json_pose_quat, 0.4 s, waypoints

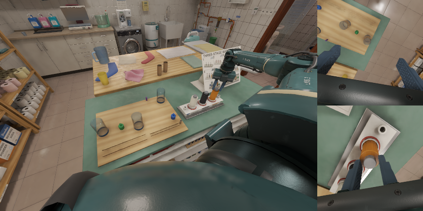R 350 -682 139, 0 0 -100, -82 -57 -1, 33. L 416 29 569, 0 0 -100, 0 100 0, 110. Base. Head -34 46. Camera 96 -46 564, 57 -39 -72, -57 -82 0
{"right": {"position": [0.350, -0.682, 0.139], "rotation": [0.003, -0.886, 0.463, -0.001], "gripper": 0.033}, "left": {"position": [0.416, 0.029, 0.569], "rotation": [0.000, -0.001, 1.000, -0.001], "gripper": 0.110}, "base": [0.000, 0.000, 0.000], "head": [-0.601, 0.800]}

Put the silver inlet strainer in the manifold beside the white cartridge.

{"right": {"position": [0.352, -0.674, 0.153], "rotation": [0.001, -0.887, 0.463, 0.000]}, "left": {"position": [0.416, 0.028, 0.569]}, "head": [-0.598, 0.797]}
